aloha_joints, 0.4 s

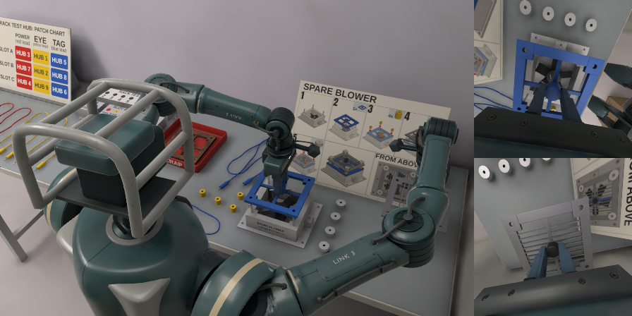R joints 101 35 -102 50 -79 91 -89, 608 -335 144, 1 1 -100, 97 22 1, 22. L joints 110 8 -108 83 -69 79 -8, 463 -16 129, 0 0 -100, -98 -21 0, 29. Torso joints 365. Base. Camera -224 -486 968, 56 50 -66, 62 -78 -7
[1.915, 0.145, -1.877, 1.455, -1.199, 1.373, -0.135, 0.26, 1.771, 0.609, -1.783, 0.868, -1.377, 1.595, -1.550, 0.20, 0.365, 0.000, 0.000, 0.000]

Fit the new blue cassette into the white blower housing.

[1.890, 0.143, -1.892, 1.464, -1.222, 1.346, -0.125, 0.17, 1.772, 0.609, -1.783, 0.869, -1.377, 1.595, -1.549, 0.12, 0.366, 0.000, 0.000, 0.000]
